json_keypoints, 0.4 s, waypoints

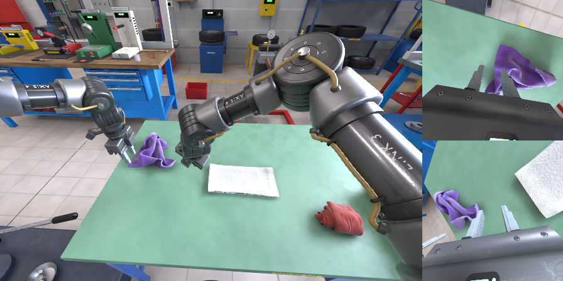R 553 80 900, 47 17 -87, -41 -82 -39, 39. L 582 333 892, 5 0 -100, 100 -6 5, 37. Base. Head 0 42. Camera 134 0 1382, 74 0 -67, 0 -100 0
{"right": {"points": [497.1, 58.8, 1004.1, 565.5, 103.9, 911.6, 541.3, 55.5, 888.7]}, "left": {"points": [576.2, 333.6, 1012.1, 611.1, 331.3, 893.7, 553.8, 334.6, 890.7]}, "base": [0.0, 0.0, 0.000], "head": [-0.001, 0.732]}

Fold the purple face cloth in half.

{"right": {"points": [509.9, 115.9, 986.5, 577.3, 173.0, 900.2, 565.8, 120.5, 876.4]}, "left": {"points": [593.6, 361.2, 997.3, 630.5, 358.9, 879.6, 573.3, 362.2, 875.6]}}
